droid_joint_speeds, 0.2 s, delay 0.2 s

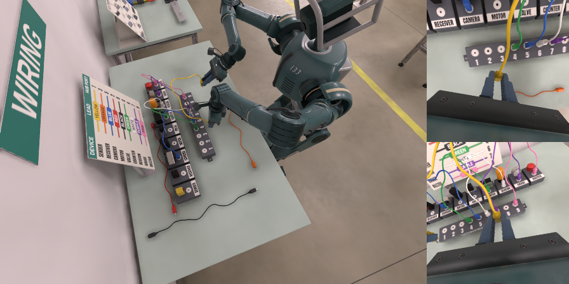R joints 103 38 -97 130 -130 84 93, 474 -98 1000, 75 4 -66, 5 -100 -1, 15. L joints 125 30 -124 108 -77 62 60, 471 116 954, 23 -4 -97, -16 -99 0, 15. Torso joints 334. Base. Camera 496 636 1740, -3 -47 -88, -99 14 -5

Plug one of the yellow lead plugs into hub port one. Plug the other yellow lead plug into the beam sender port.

[-0.12, -0.06, -0.10, 0.03, -0.23, 0.05, 0.15, 1.00, 0.09, -0.01, -0.08, 0.39, -0.98, -0.14, 1.03, 1.00, 0.001, 0.000, 0.000, 0.00]
